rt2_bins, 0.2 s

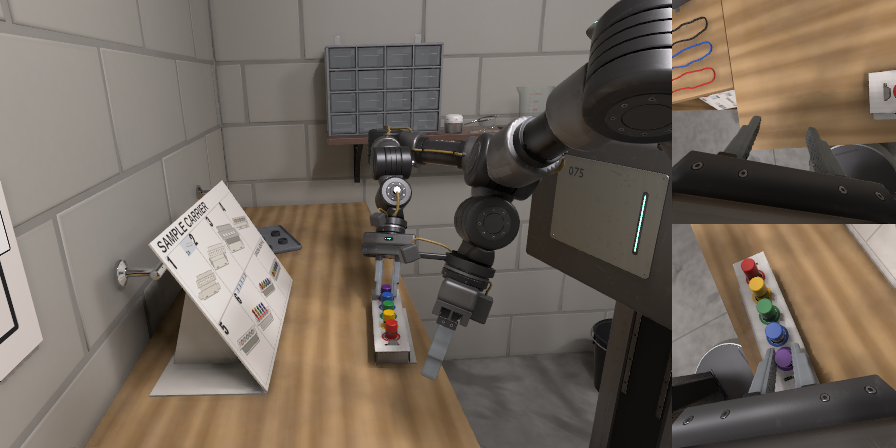R 447 -199 58, 26 47 -84, 88 -48 0, 21. L 499 106 102, 39 12 -91, -53 -78 -33, 63. Camera 767 584 483, -25 -92 -31, -96 27 -3

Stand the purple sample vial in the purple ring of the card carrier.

0 128 128 128 128 128 128 153 128 128 128 128 128 128 110
